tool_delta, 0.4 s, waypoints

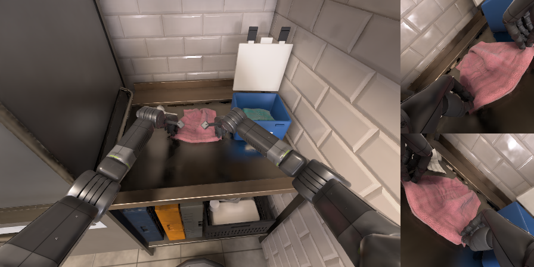R 86 595 569, -1 100 5, -17 -6 98, 0, tips 14 41 125, 22 51 126, 2 49 125, -13 47 122, -27 49 110. L -127 596 582, 2 100 6, -28 6 -96, 0, tips 16 -40 125, 23 -53 127, 8 -50 127, -12 -47 122, -28 -49 110. Base. Head -6 46. Camera 1476, 0 72 70, 100 0 0

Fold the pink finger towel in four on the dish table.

R500500502500500500500t506538480i497478489m503490494r500500500l500500500 L500501504499500500500t503462479i496523489m497513493r500500500l500500500 B500500500 E500500
